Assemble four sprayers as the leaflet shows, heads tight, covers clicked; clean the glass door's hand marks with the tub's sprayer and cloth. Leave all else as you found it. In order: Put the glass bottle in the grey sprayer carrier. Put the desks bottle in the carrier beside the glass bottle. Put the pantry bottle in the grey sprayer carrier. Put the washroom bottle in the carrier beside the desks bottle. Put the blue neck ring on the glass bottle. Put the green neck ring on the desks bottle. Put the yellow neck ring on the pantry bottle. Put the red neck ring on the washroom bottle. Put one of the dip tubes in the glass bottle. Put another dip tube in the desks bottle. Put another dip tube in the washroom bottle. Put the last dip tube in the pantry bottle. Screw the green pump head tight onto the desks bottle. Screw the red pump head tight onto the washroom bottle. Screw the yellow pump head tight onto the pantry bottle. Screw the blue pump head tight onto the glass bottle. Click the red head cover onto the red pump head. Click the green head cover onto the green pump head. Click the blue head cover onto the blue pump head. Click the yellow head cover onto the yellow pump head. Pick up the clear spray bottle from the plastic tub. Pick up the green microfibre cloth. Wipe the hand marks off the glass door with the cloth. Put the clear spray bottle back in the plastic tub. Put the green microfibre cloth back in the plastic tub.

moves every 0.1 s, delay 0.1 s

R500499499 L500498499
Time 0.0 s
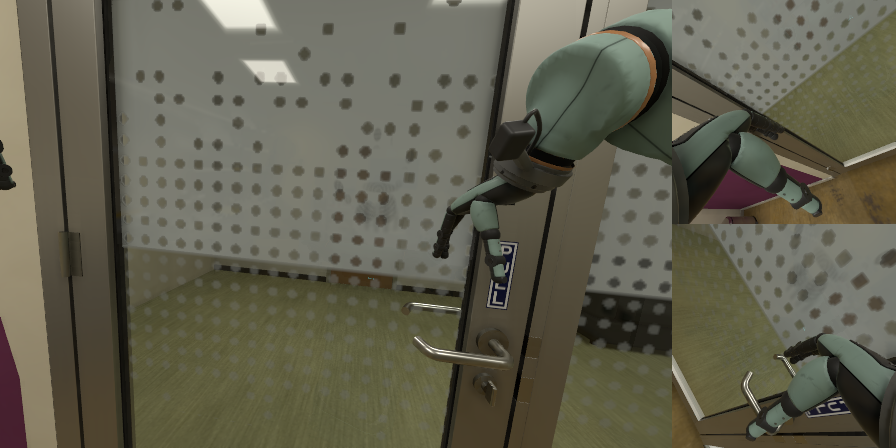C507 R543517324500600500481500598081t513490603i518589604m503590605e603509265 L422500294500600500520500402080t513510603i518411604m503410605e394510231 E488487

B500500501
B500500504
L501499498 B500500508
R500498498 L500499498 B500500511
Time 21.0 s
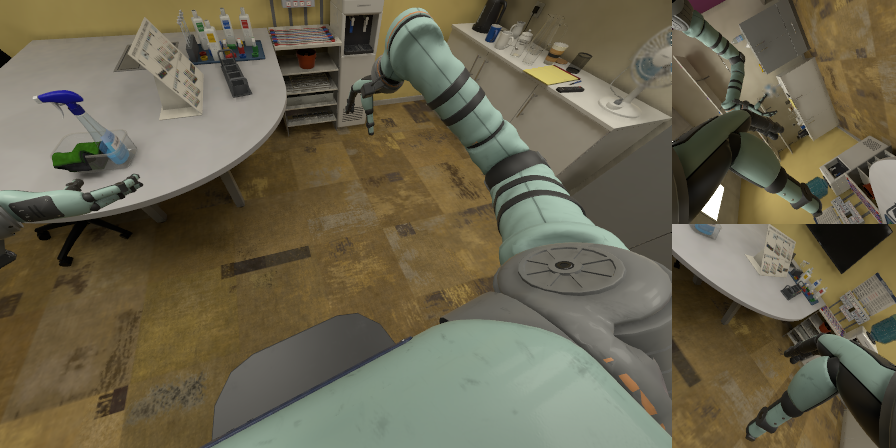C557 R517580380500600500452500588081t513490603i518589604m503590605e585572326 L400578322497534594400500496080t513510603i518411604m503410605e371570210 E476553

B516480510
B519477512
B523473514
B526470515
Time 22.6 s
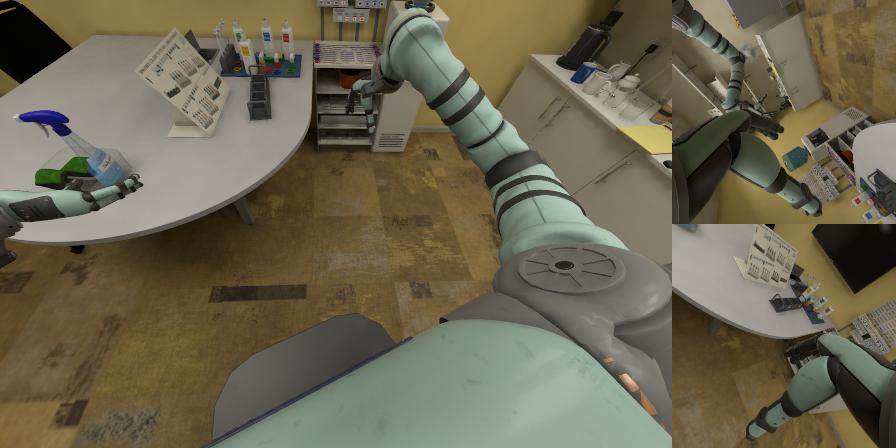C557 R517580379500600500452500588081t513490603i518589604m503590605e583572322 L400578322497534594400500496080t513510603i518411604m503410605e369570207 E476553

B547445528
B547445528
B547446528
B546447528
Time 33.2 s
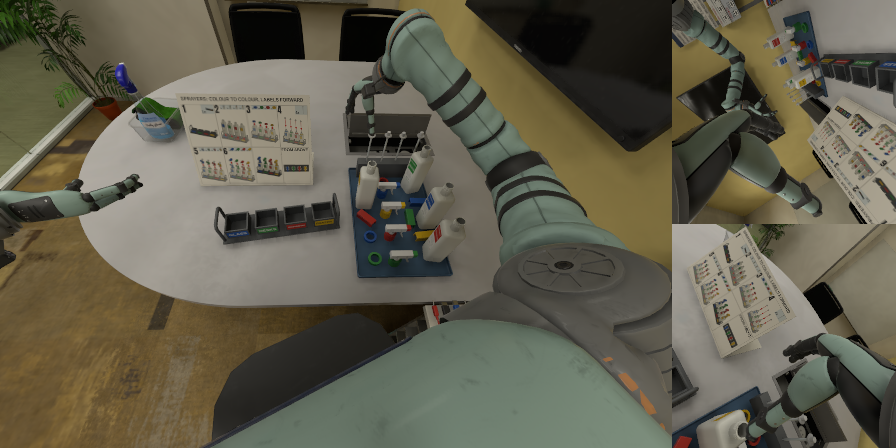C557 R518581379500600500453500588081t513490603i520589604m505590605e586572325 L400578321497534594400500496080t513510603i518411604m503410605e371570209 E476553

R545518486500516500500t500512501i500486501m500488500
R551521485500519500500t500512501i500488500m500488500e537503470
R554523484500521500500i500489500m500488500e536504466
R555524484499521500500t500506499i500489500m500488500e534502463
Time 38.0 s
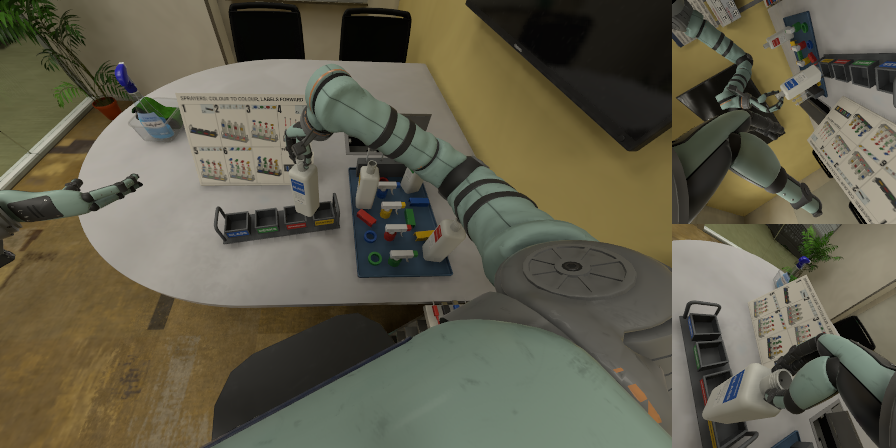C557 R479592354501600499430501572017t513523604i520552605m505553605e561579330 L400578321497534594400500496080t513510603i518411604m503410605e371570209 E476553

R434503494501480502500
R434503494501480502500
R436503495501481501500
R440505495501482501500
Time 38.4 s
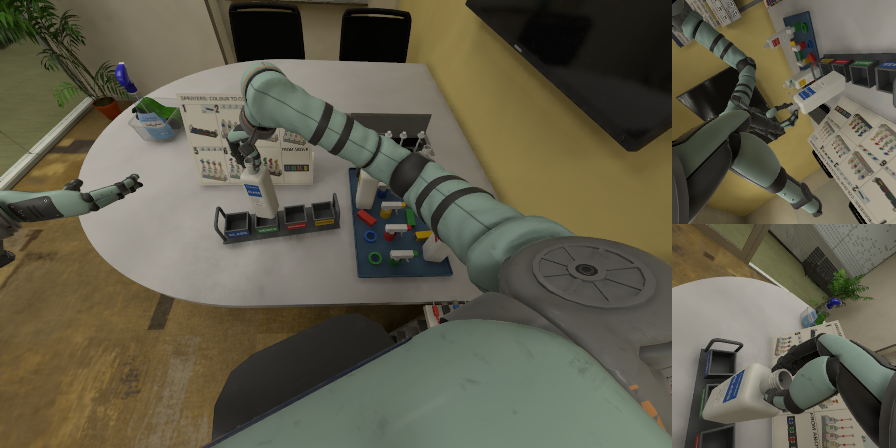C557 R449594352501600499412501547017t513523604i520552605m505553605e537578330 L400578321497534594400500496080t513510603i518411604m503410605e371570209 E476553

R453513495501485502500
R467520496501490502500
R483519498501495502500
R495516499501498501500
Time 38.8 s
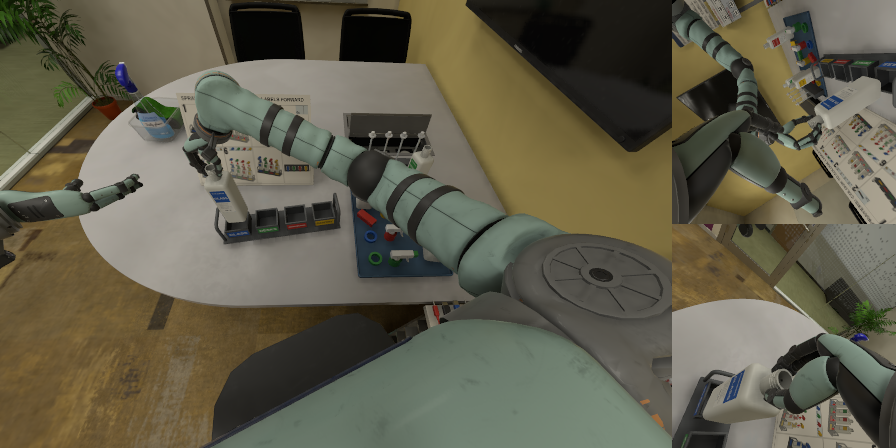C557 R428599351501600499404501527017t513523604i520552605m505553605e518573324 L400578321497534594400500496080t513510603i518411604m503410605e372570209 E476553

R500510498
hold
hold
hold
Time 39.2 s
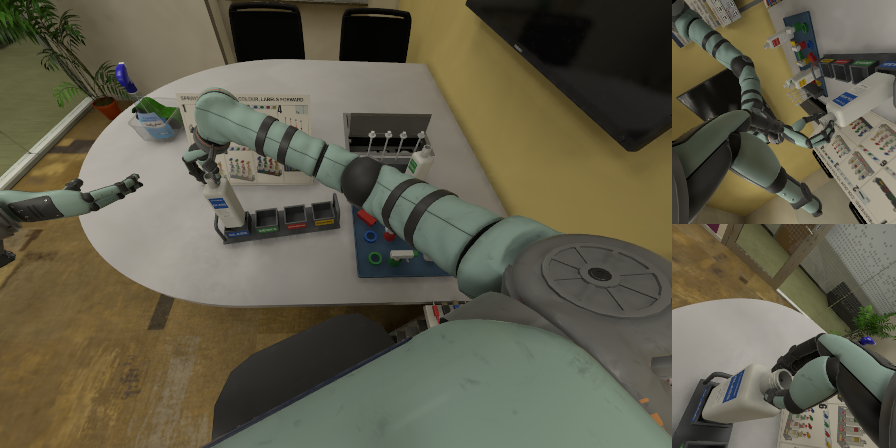C557 R426604350500600500403500525017t513523604i520552605m505553605e517575323 L400578321497534594400500496080t513510603i518411604m503410605e371570209 E476553

hold
R502498500
R503498501
R503498500
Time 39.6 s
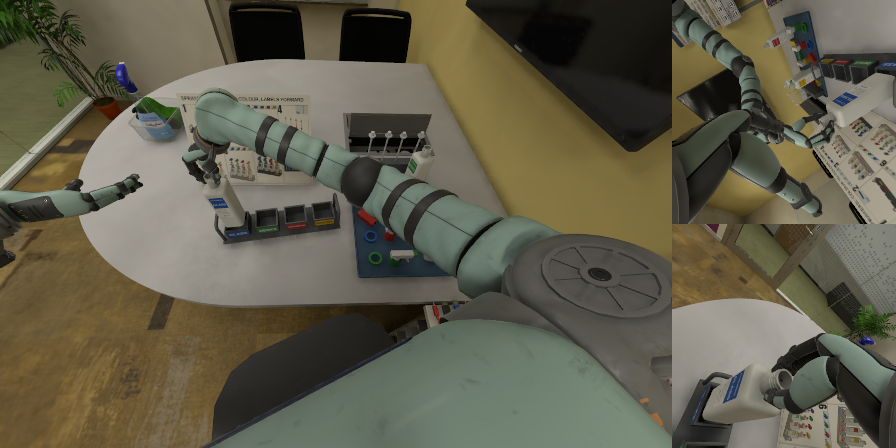C557 R426604350500600500403500525017t513523604i520552605m505553605e517575323 L400578321497534594400500496080t513510603i518411604m503410605e371570209 E476553

hold
hold
R502499499500497501500
R502500498500494501500
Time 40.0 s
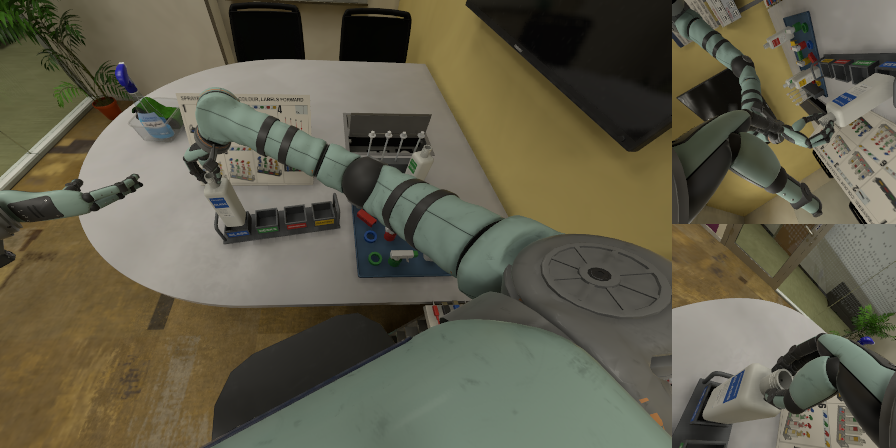C557 R426604351500600500403500525017t513523604i520552605m505553605e517575323 L400578321497534594400500497080t513510603i518411604m503410605e371570209 E476553

R502503498500494501500
R501507498
R502511499500499500500
R502515499
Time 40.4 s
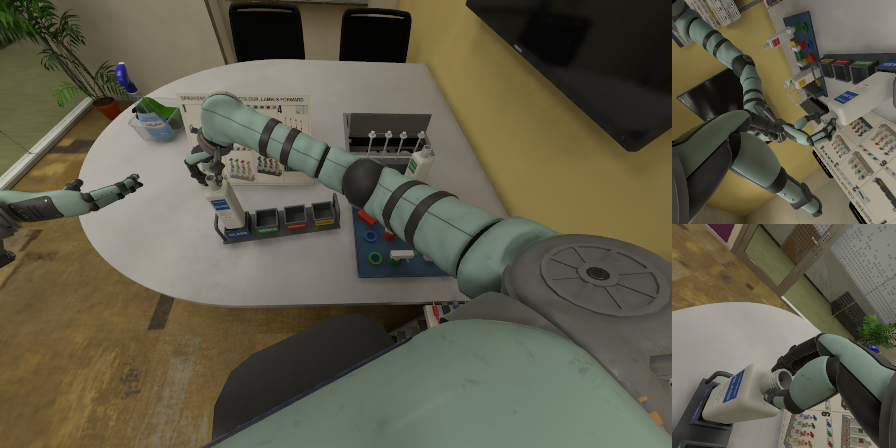C557 R426607350499600500402499518017t513523604i520552605m505553605e517577322 L400578321497534594400500496080t513510603i518411604m503410605e371570209 E476553

R501517499
R501516499
R502511499
R502505499t501514496i498493498m500493498
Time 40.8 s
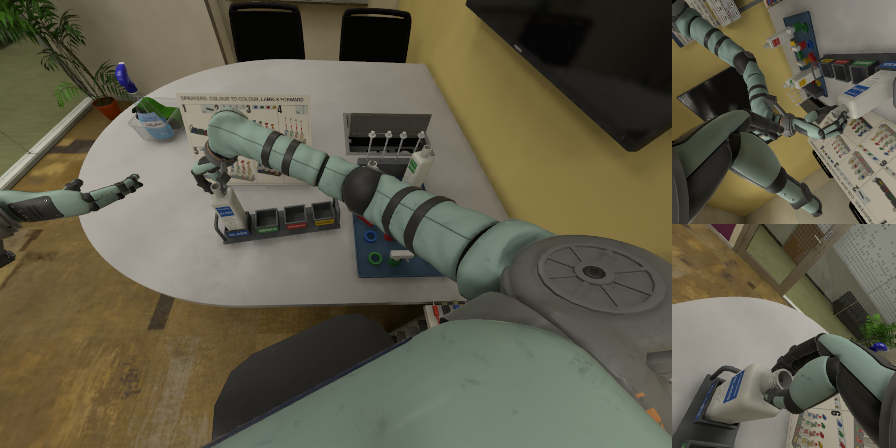C557 R426615350499600500402499518017t513523604i520552605m505553605e517580321 L400578321497534594400500496080t513510603i518411604m503410605e371570209 E476553

R501501499t500505499i499497499m500498499
Rt500499500i500501500m500501500
Rt500499500m500501500
Rt500499500i500502500m500502500
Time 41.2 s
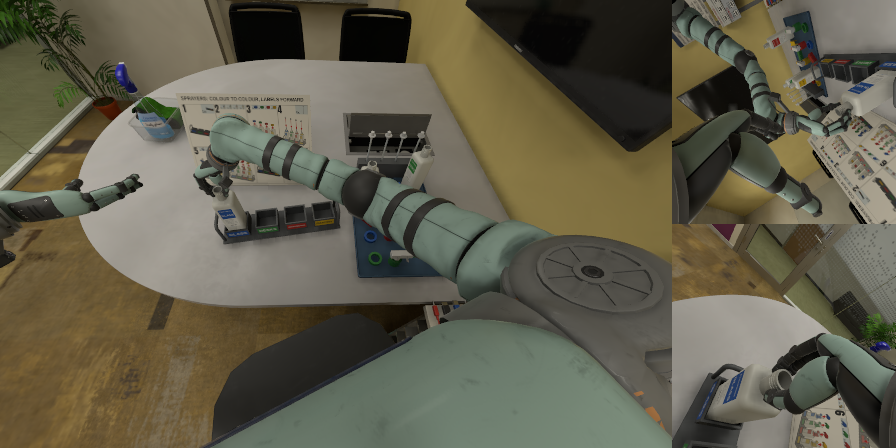C557 R426616350499600500402499518019t513522604i520553605m505554605e517581320 L400578321497534594400500496080t513510603i518411604m503410605e371570209 E476553

Rt500498500i500502500m500502500
Rt500495500i500507500m500507500
Rt500492500i500510500m500509500
R502499499t500495500i500508500
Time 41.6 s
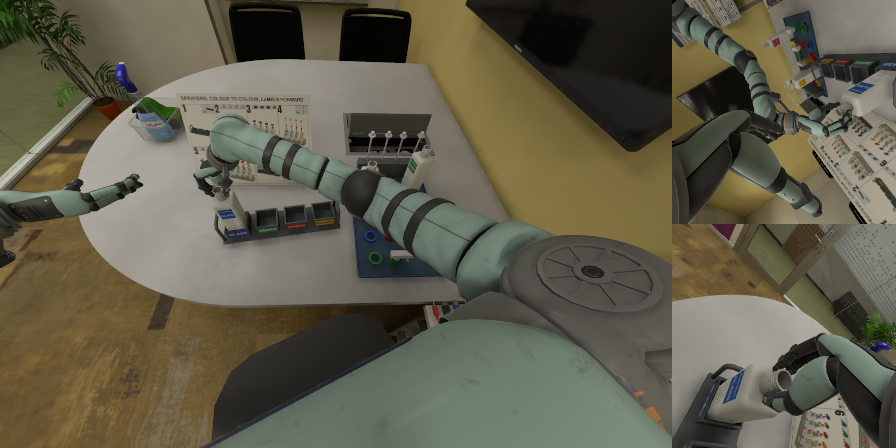C557 R426616350499600500402499518025t513519604i520556605m505557606e517581320 L400578321497534594400500496080t513510603i518411604m503410605e371570209 E476553

hold
hold
hold
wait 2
R502488499
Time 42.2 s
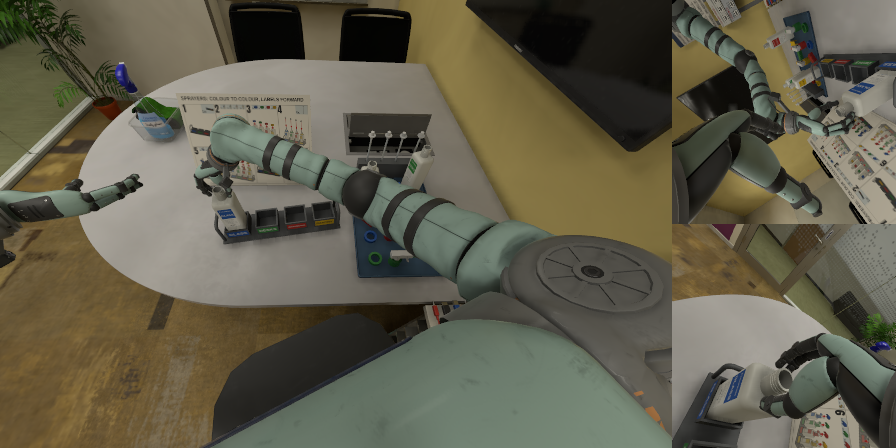C557 R426617350499600500402499518038t513514604i520564605m505564606e517581320 L400578321497534594400500496080t513510603i518411604m503410605e371570209 E476553

R503478500
R509470502500501500500
R518467505500503500500
R534476510500506500500
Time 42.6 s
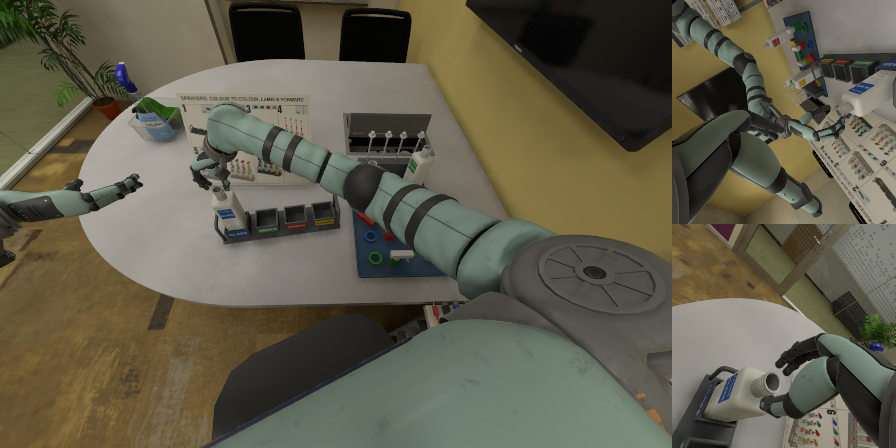C557 R428609351499600500402499518038t513514604i520564605m505564606e519578323 L400578321497534594400500497080t513510603i518411604m503410605e371570209 E476553

R548489515500509500500
R556497517499510500500
R559501519499510500500
R560502519500511499500e547511502
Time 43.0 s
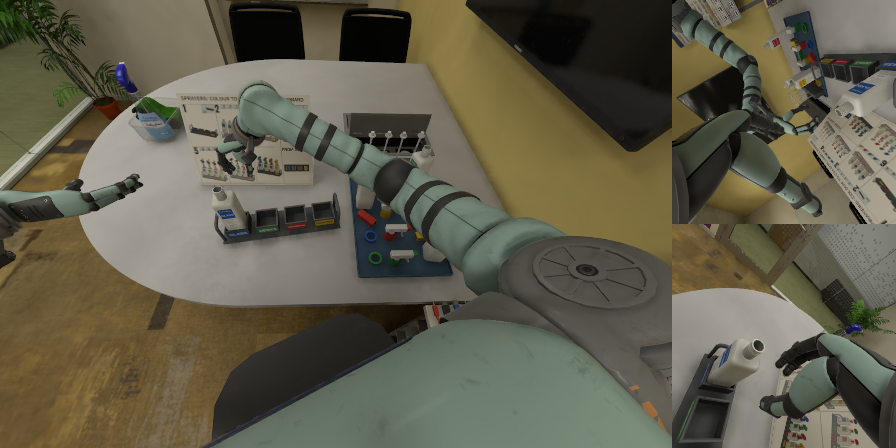C557 R447602357499600501405499530038t513514604i520564605m505564606e536581328 L400578321497534594400500497080t513510603i518411604m503410605e371570209 E476553

R560502519499511499500e546509499
R560503519499511500500e546506497
R561503519499511499500e546503494
R562503520499511499500e544501492
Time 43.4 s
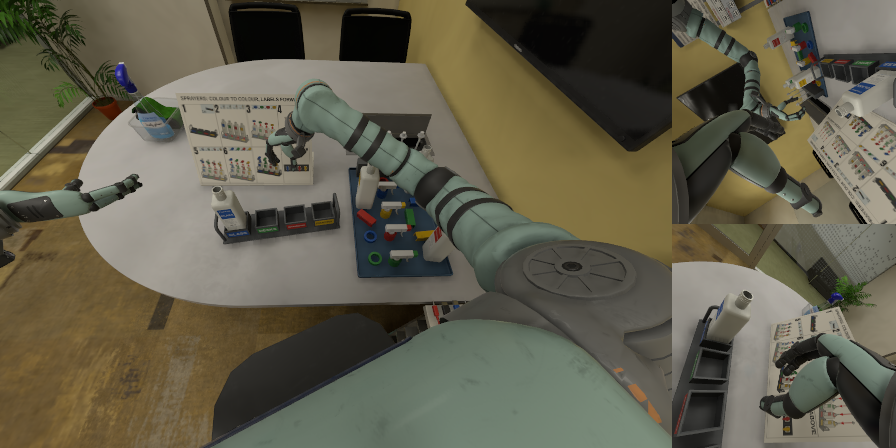C557 R469604364499600501410499544038t513514604i520564605m505564606e557585328 L400578321497534594400500497080t513510603i518411604m503410605e371570209 E476553

R561503520500511499500
R560503519500511499500
R560502519500512500500
R560502519500512500500
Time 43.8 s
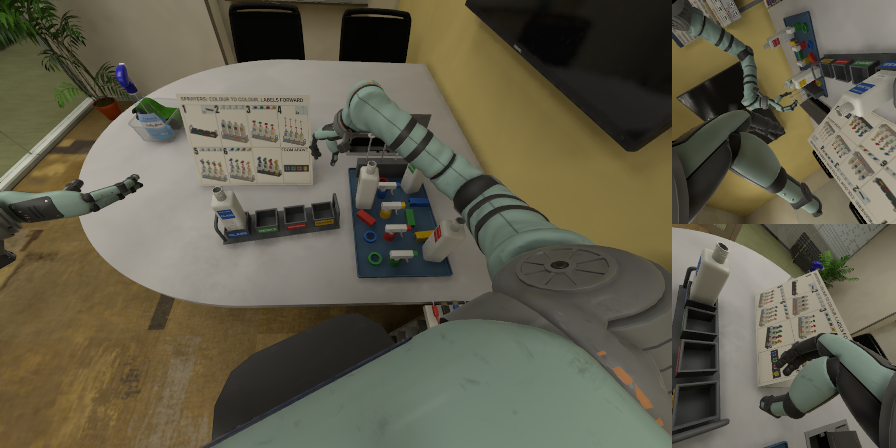C557 R499606374499600501420499560038t513514604i520564605m505564606e577585323 L400578321497534594400500497080t513510603i518411604m503410605e371570209 E476553

R559502519500511499500e530497486
R559502519500511499500e526497486
R559503519499511500500e524495486
R559502519500511500500e522493487
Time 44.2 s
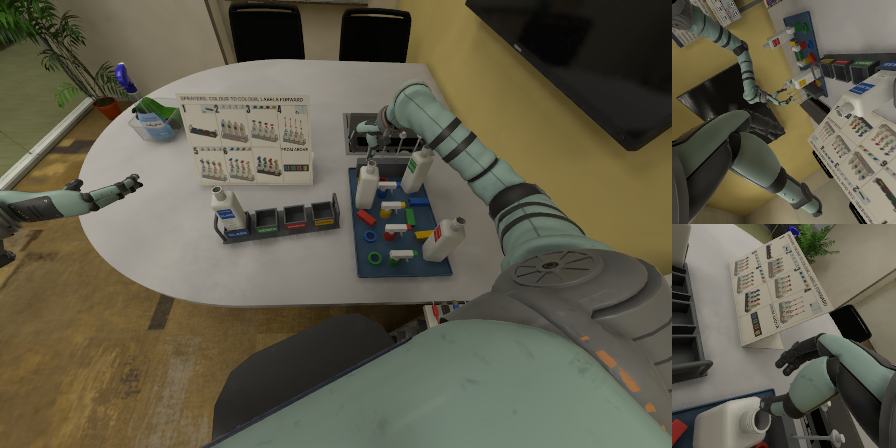C557 R525607383500600500432499573038t513514604i520564605m505564606e592583316 L400578321497534594400500497080t513510603i518411604m503410605e371570209 E476553

R559502518500511499500e518493489
R558502518500511499500e515494491
R558502519500511499500e512494493
R556502518500511499500e508495496
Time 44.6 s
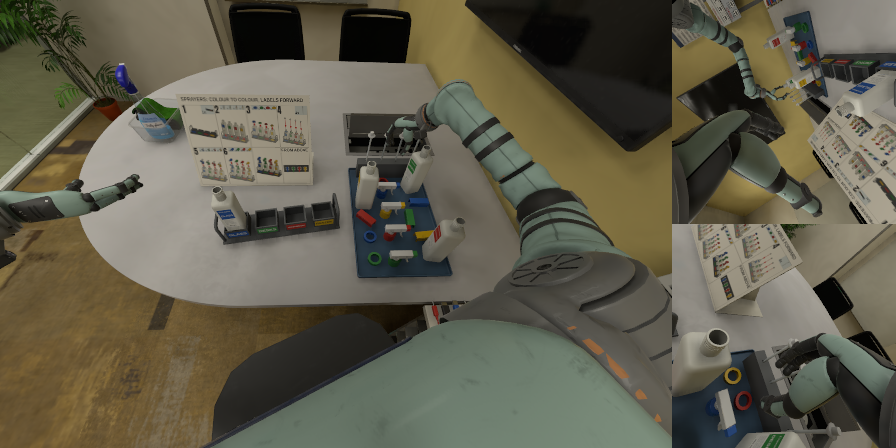C557 R552609392499600500445500584038t513514604i520564605m505564606e600580311 L400578321497534594400500497080t513510603i518411604m503410605e371570209 E476553

R551501516500510499500
R538501512501507499500
R524500507501505499500
R512499503
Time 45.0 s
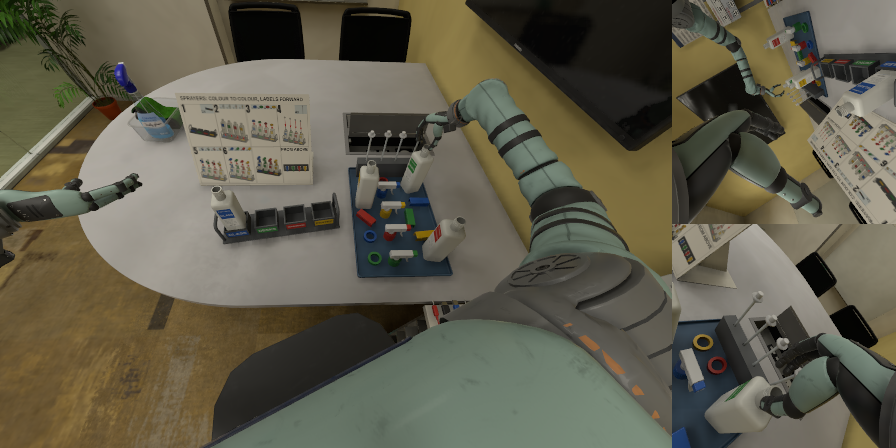C557 R572609399499600499457500590038t513514604i520564605m505564606e603577309 L400578321497534594400500497080t513510603i518411604m503410605e371570209 E476553

hold
hold
hold
hold
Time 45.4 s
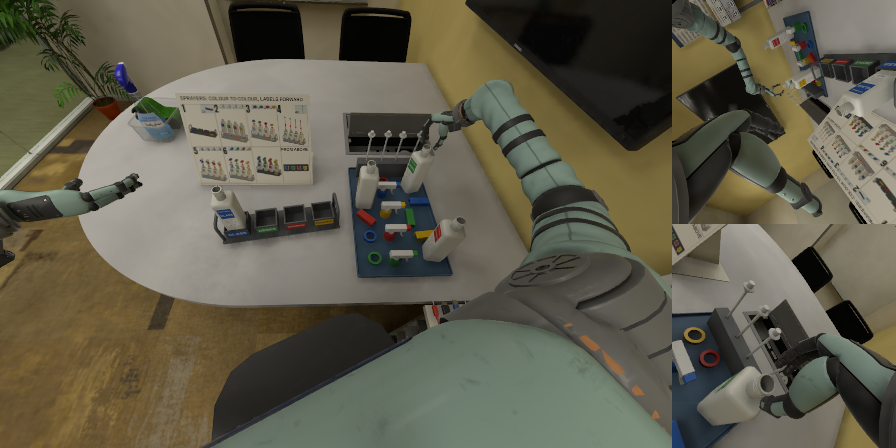C557 R577610401500600500459500591038t513514604i520564605m505564606e604577310 L400578321497534594400500496080t513510603i518411604m503410605e371570209 E476553

hold
R499499499
R498499498
hold
R500498499
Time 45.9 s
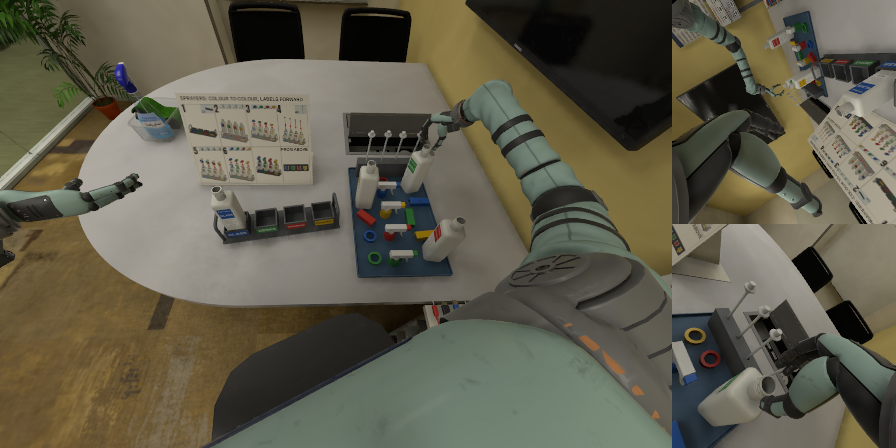C557 R576610400500600500460500591038t513514604i520564605m505564606e604577310 L400578321497534594400500496080t513510603i518411604m503410605e371570209 E476553

hold
hold
R500505499
R500513499
R500515499
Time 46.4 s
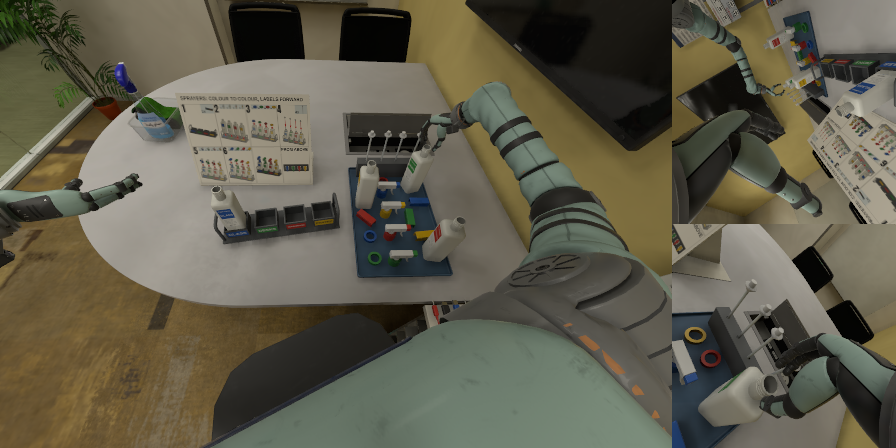C557 R576612401500600500459500591038t513514604i520564605m505564606e603578310 L400578321497534594400500496080t513510603i518411604m503410605e371570209 E476553

R500513499t500504500i500497500m500497500
R500508498t500510500i500491500m500491500
Rt500503500i500497500m500498500
Rt501509498i499496499m500496498
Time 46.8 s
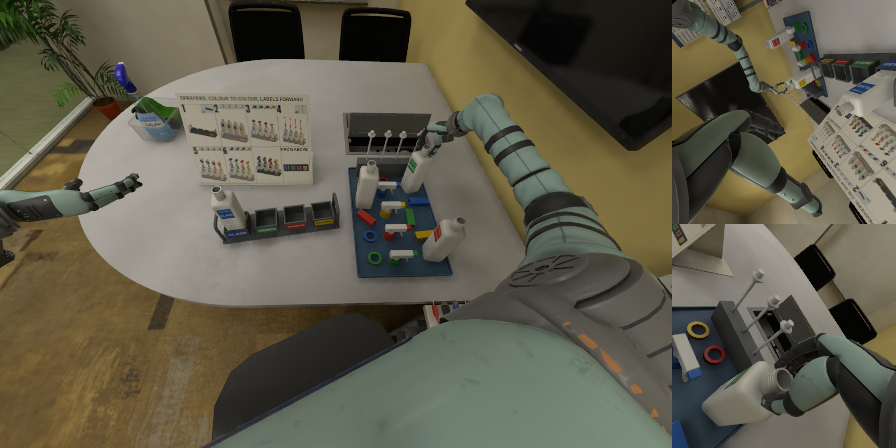C557 R576617400500600500459500591028t513519605i520559606m505560606e602581309 L400578321497534594400500496080t513510603i518411604m503410605e371570209 E476553

Rt500502500i500496500m500496500
Rt500503500i500495500m500495500
Rt500497501i500501501
Rt500502500i499499500m500499500
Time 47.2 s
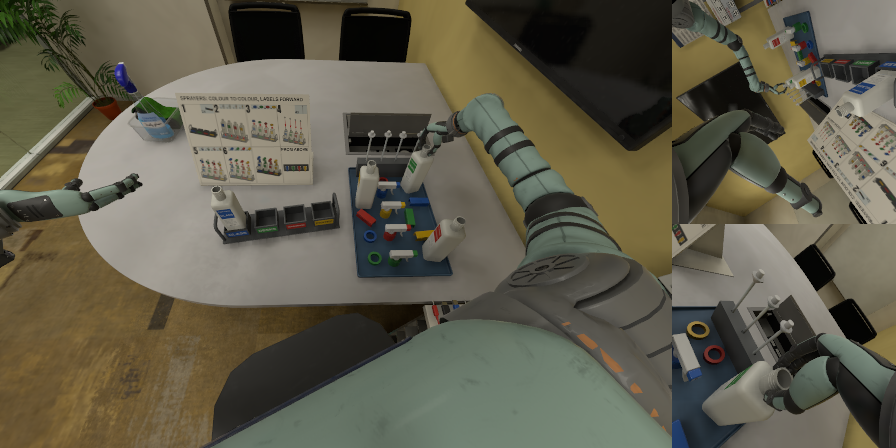C557 R576617400500600500459500591022t513522604i520556606m505556605e602581309 L400578321497534594400500496080t513510603i518411604m503410605e371570209 E476553

R500499499t501510497i499496498m500497498
Rt501517495i499491497m500493497
R500497499t501513496i499493498m500494497
R500488499i499492498m500494498
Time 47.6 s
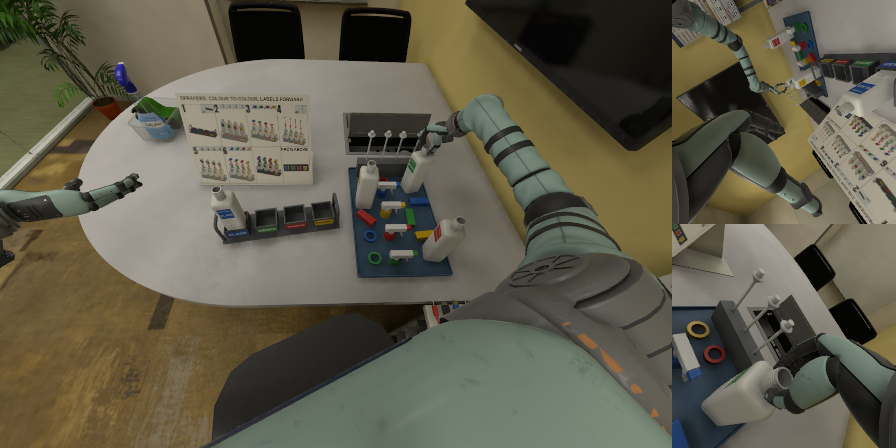C557 R576617400500600500459500591019t513524604i520556605m505555605e602581309 L400578321497534594400500496080t513510603i518411604m503410605e371570209 E476553

R500477499t501511497
R499463499t501512497
R497451499500499500500
R487454498500496500500
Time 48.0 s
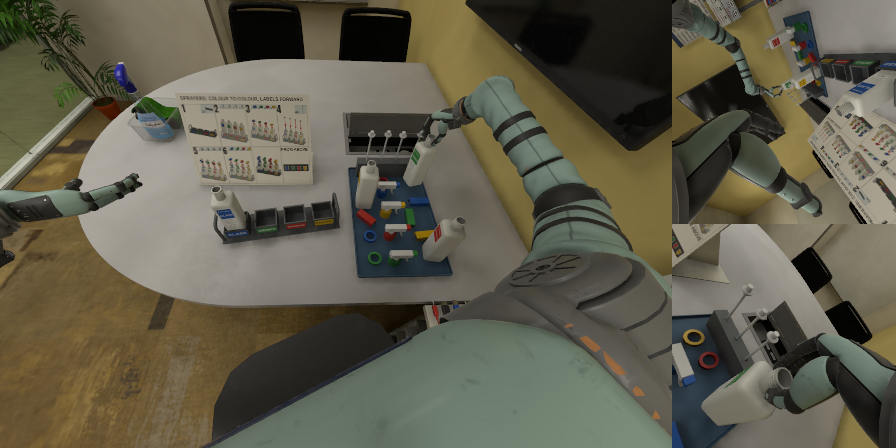C557 R576605401500600500459500591018t513524604i520555605m505554605e604576310 L400578321497534594400500496080t513510603i518411604m503410605e371570209 E476553

R474464499500493500500t501513496m500494498
R458478500500489501500t501514496
R446490500500485501500t501515496i499491498m499493498
R440496499500483500500t501516495m499492497
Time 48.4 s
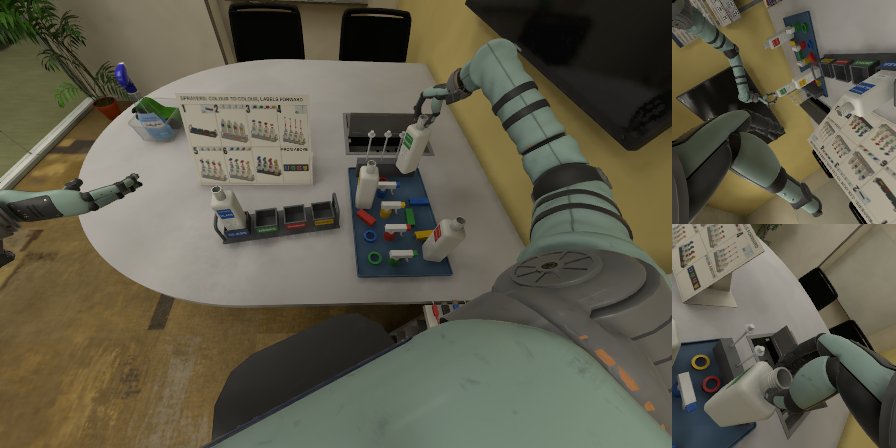C557 R561593401500600500447500585018t513524604i520555605m506554605e601570316 L400578321497534594400500496080t513510603i518411604m503410605e371570209 E476553

R438497499500482500500t502518494i499490497
R439498499500482501500m500491497
R439498499500483501500e458505520
R439498499500483501500i498490497
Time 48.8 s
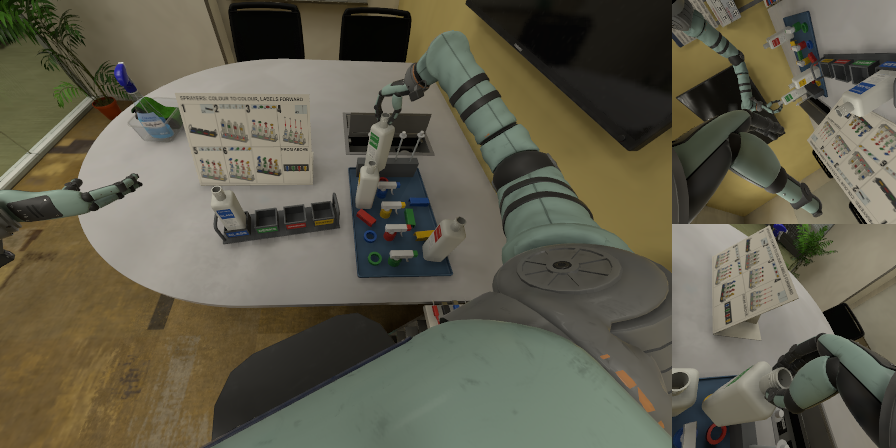C557 R534592401500600500426500568017t513524604i520554605m505554605e587571325 L400578321497534594400500496080t513510603i518411604m503410605e371570209 E476553

R439498498501483500500t501515495i498492498m500493497
R441499494501483500500t501517494i498491497m500492496
R444500487500483501500t502518494i498490497
R448502477500483501500
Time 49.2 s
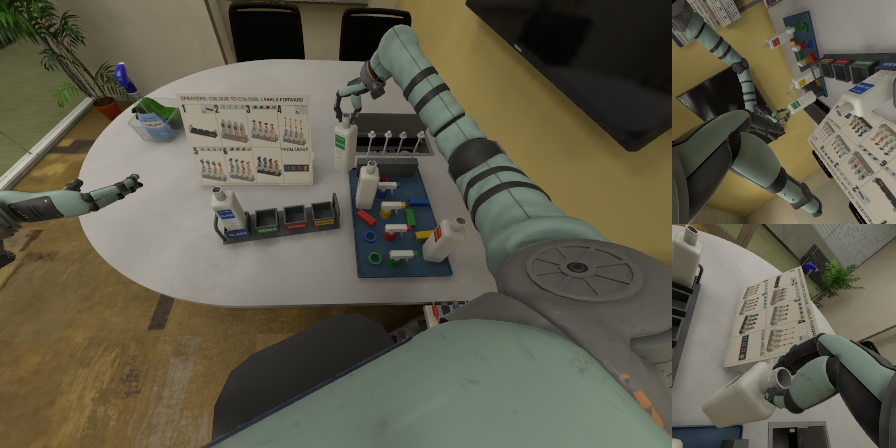C557 R510593400501600500413501548017t513524604i520555605m505553605e568571332 L400578321497534594400500496080t513510603i518411604m503410605e371570209 E476553

R451505468501483500500i499490497
R453506462501483501500
R454506460500483501500
R455507460499482500500
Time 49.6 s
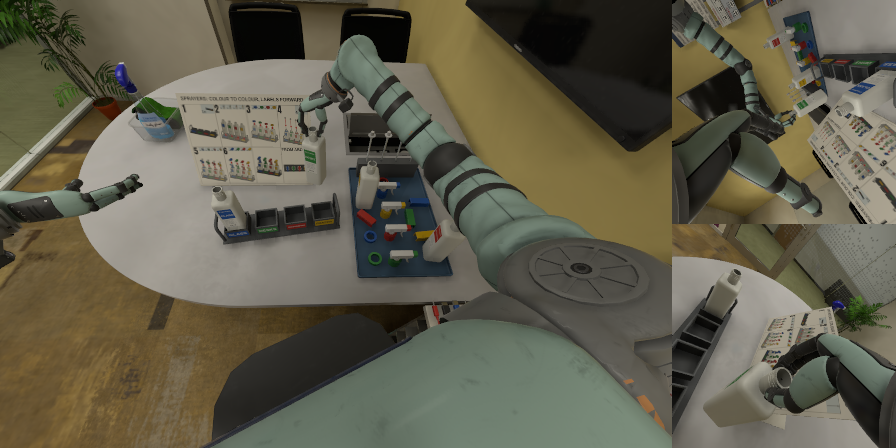C557 R485596385500600501402500520017t513524604i520554605m505553605e557574333 L400578321497534594400500496080t513510603i518411604m503410605e371570209 E476553

R455507461499482500500
R454507461500483501500
R455507461500483501500
R459507463500484500500t501516495i498491498m499493498
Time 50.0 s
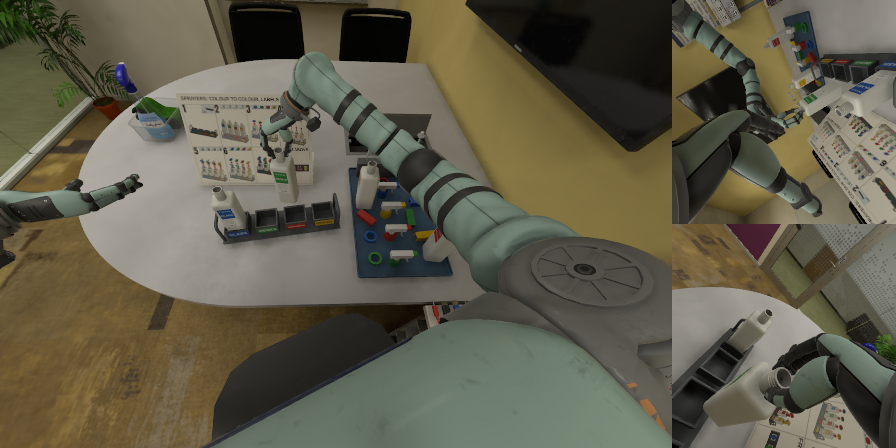C557 R466599370500600500400500497017t513524604i520554605m505553605e545577331 L400578321497534594400500496080t513510603i518411604m503410605e371570209 E476553

R464508467500486500500t501518494i498490497m499492497
R475507476500490501500
R486506486499495501500t501515495i499491497m500494497e484505493
R495502494t500513496i499493498m501495498
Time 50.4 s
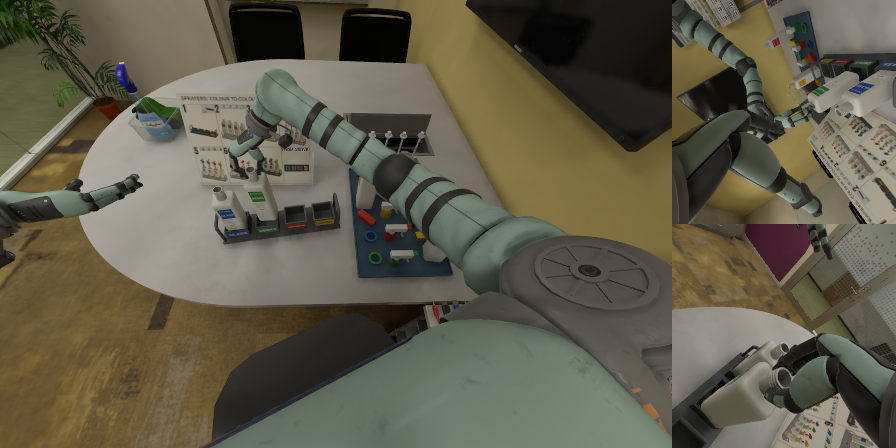C557 R450604355500600500403500475017t513524604i520554605m504553605e533578328 L400578321497534594400500496080t513510603i518411604m503410605e371570209 E476553

R500499498500499501500t500512497
R502498500
hold
hold
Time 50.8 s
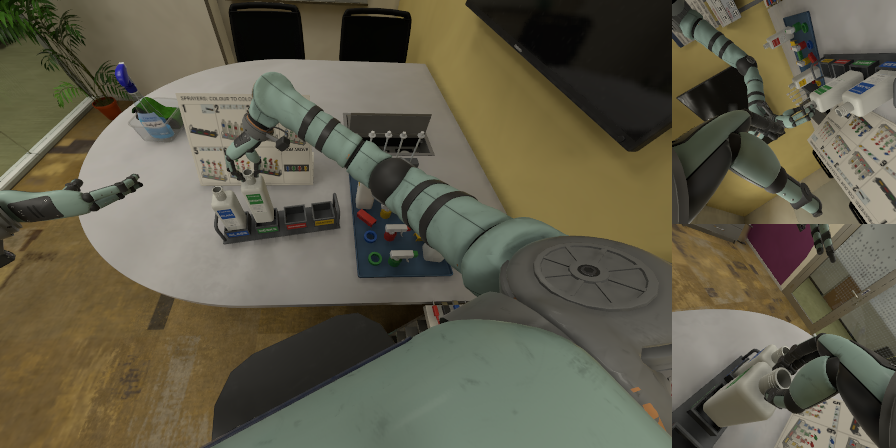C557 R448604355500600500404500473018t513524604i520554605m506554605e530579327 L400578321497534594400500496080t513510603i518411604m503410605e371570209 E476553

hold
R503498500
hold
hold
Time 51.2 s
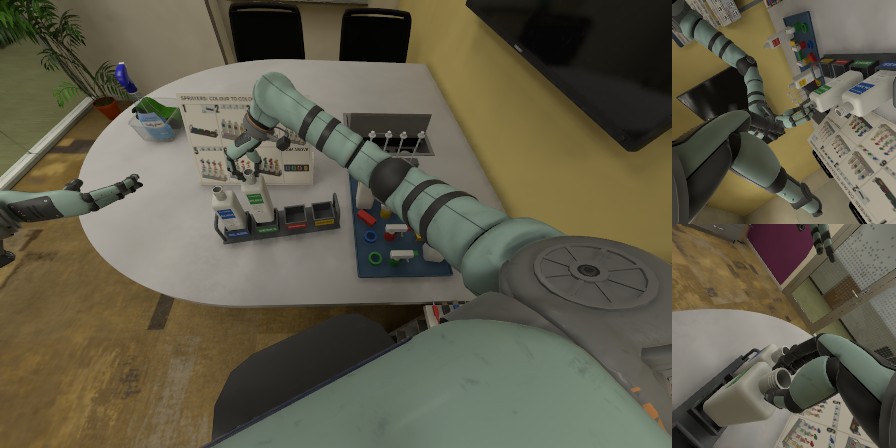C557 R449604355500600500404500473018t512523604i520554605m506554605e531579327 L400578321497534594400500496080t513510603i518411604m503410605e371570209 E476553

R502499499
Rt502513496
hold
hold
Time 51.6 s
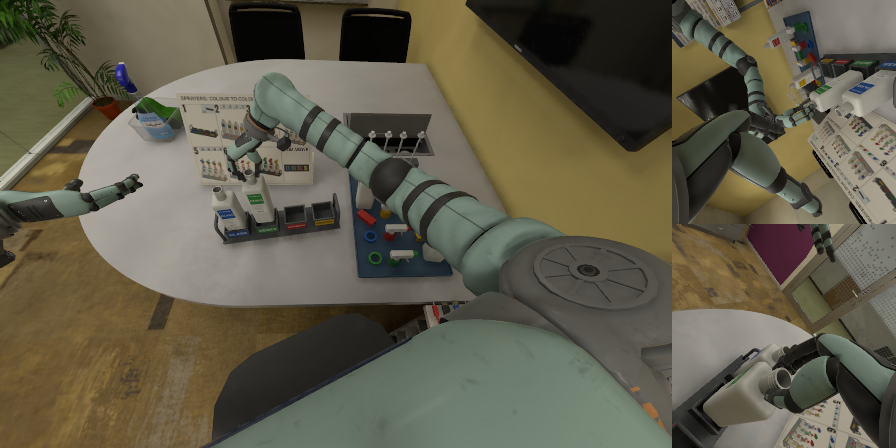C557 R449605355500600500404500473018t513524604i520554605m506554605e531579327 L400578321497534594400500496080t513510603i518411604m503410605e371570209 E476553

R501500499499498500500
R501503499
R501506499500499500500
R502510499500499500500
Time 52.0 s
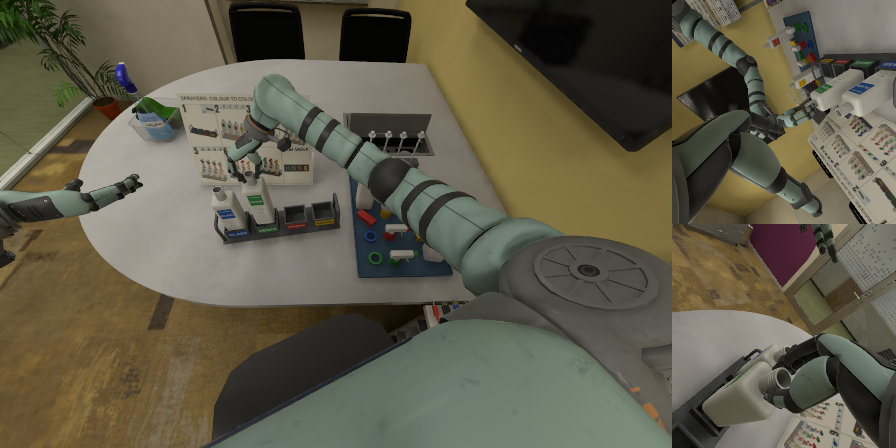C557 R449606355500600499404499472018t513524604i520554605m506554605e530579327 L400578321497534594400500496080t513510603i518411604m503410605e371570209 E476553

R502514499
R501515499
R501515499
R501512499
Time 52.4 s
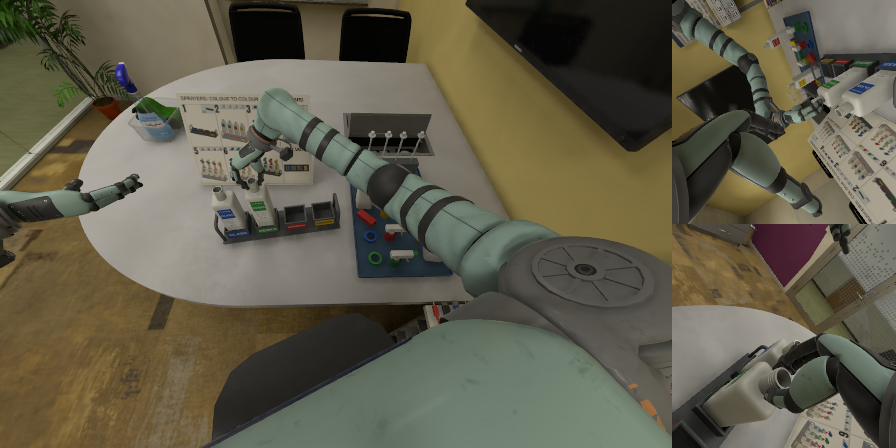C557 R449613355500600499404499471018t513524604i520554605m506554605e530582326 L400578321497534594400500496080t513510603i518411604m503410605e371570209 E476553

R502507499
R502503499t500507498i499496499m500497499
Rt500499500i500499500m500499500
R501499500i500501500m500501500
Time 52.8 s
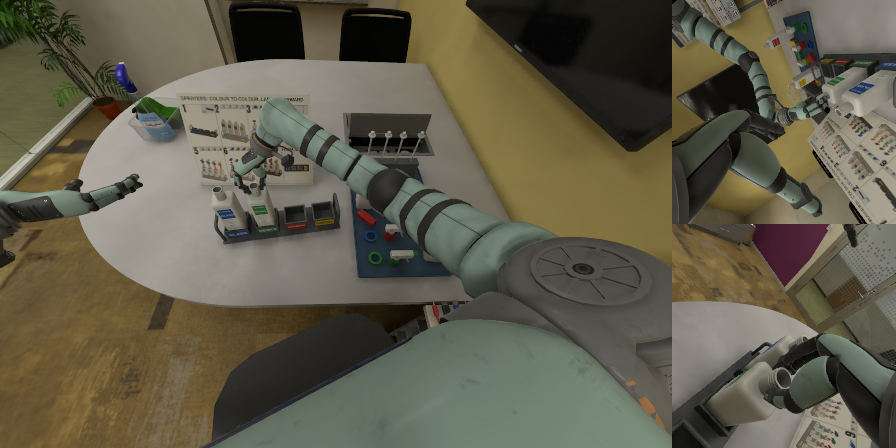C557 R449616354500600499404499471019t513523604i520555605m506554605e530584324 L400578321497534594400500496080t513510603i518411604m503410605e371570209 E476553

Rt500499500i500502500m500502500
Rt500499500i500503500m500503500
Rt500498500i500503500m500503500
Rt500492500i500508500m500508500
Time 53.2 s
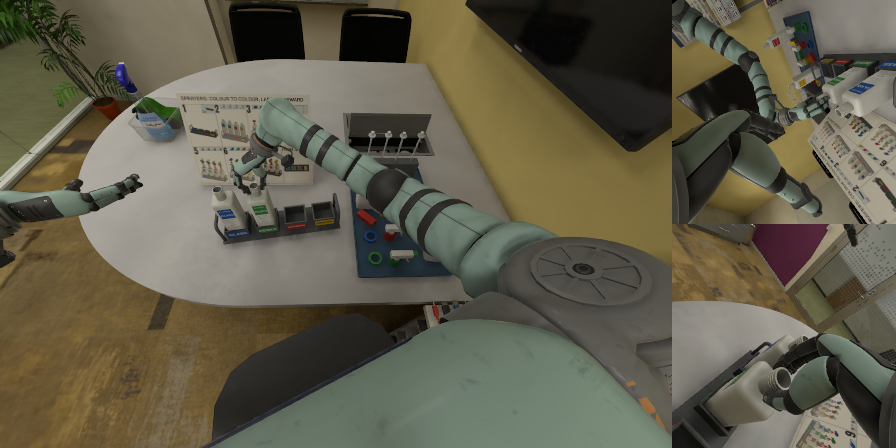C557 R449617355500600499404499471023t513521604i520557606m506556605e530584324 L400578321497534594400500496080t513510603i518411604m503410605e371570209 E476553

Rt500493500
Rt500495500i500505500
hold
hold
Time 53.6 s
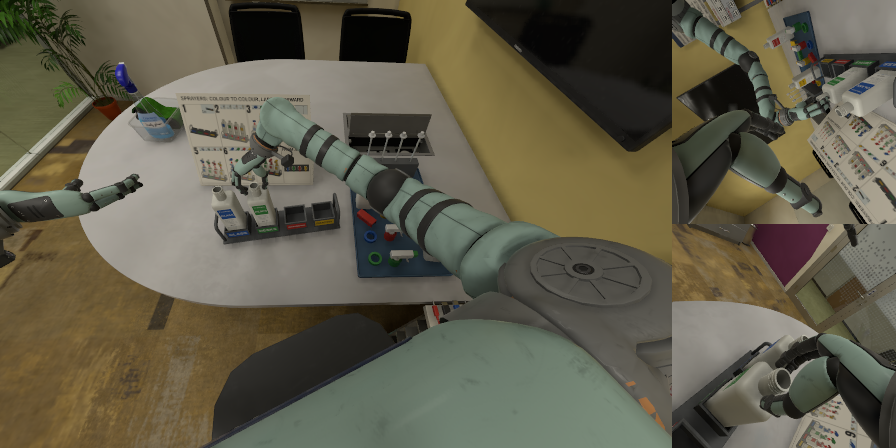C557 R449616355500600499404499471037t513514604i520564606m506564605e530584324 L400578321497534594400500496080t513510603i518411604m503410605e371570209 E476553

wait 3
R503489499
R506479500500502500500
R517475504500507500500
R530475508500512500500
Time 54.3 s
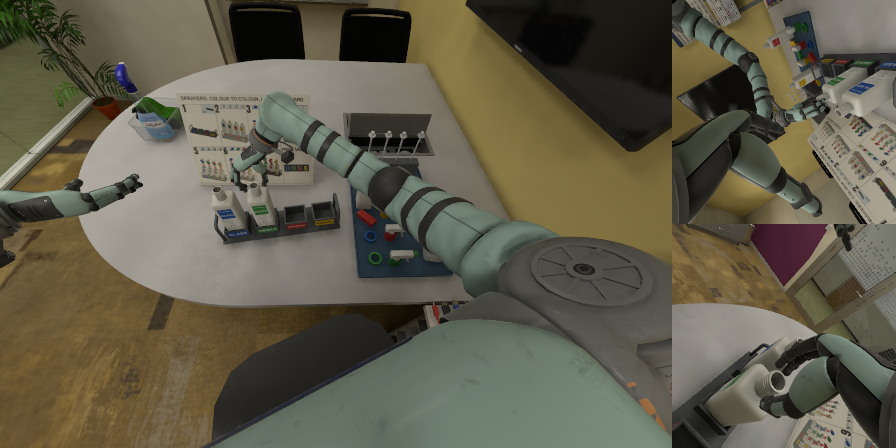C557 R450612355500600499404500472037t513514604i520564606m506564605e531583326 L400578321497534594400500497080t513510603i518411604m503410605e371570209 E476553

R546483513500518500500
R559492517500523500500
R564497519499525500500e556510496
R565500520499526500500e553508491
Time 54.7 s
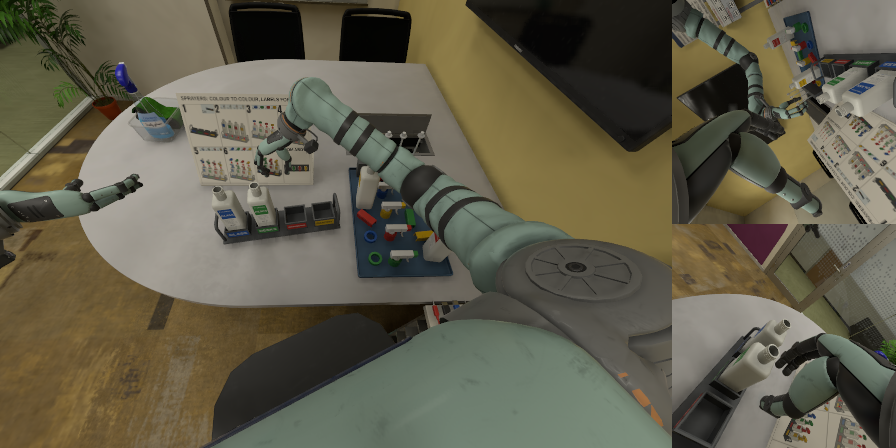C557 R468605361500600500400500499037t513514604i520564606m506564605e551585328 L400578321497534594400500497080t513510603i518411604m503410605e371570209 E476553

R565502520500527499500e552505488
R565503519500527499500e549502485
R565505519500526499500e546501483
R564506519500526499500e541500482
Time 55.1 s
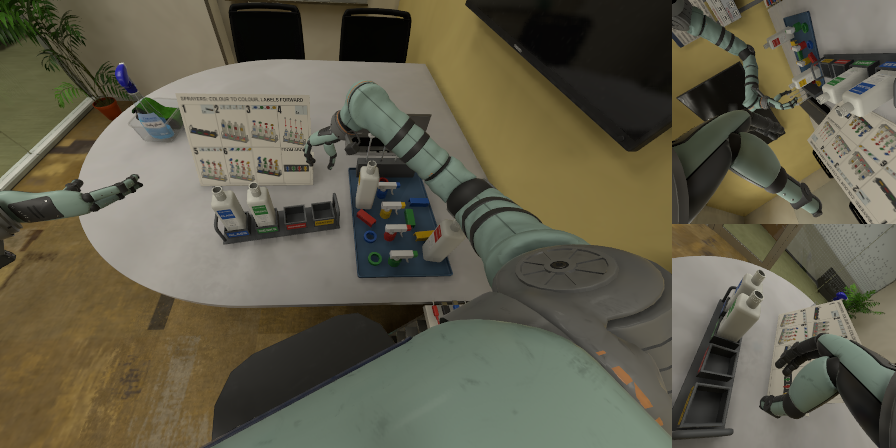C557 R493606369499600500406499534037t513514604i520564606m506564605e575587322 L400578321497534594400500497080t513510603i518411604m503410605e371570209 E476553

R562507519500526499500e536499481
R557505517500523500500e530498483
R543504512500518500500
R527503508500512499500
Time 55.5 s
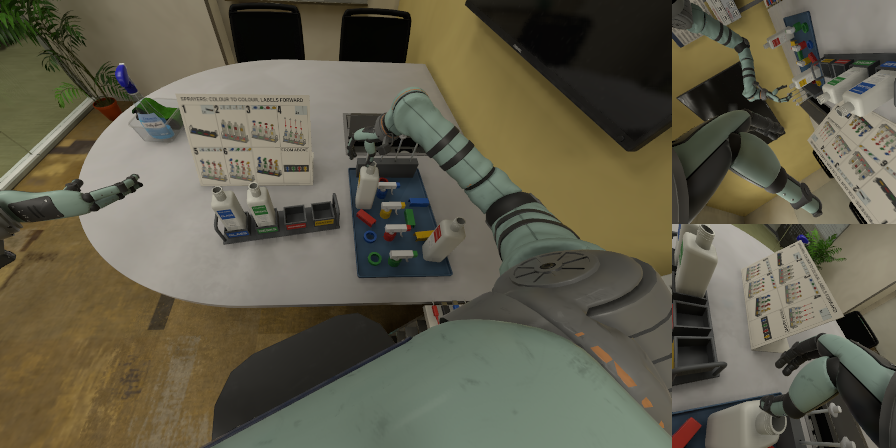C557 R523609378499600500429499571037t513514604i520564606m506564605e591587314 L400578321497534594400500497080t513510603i518411604m503410605e371570209 E476553

R514500504
hold
hold
hold
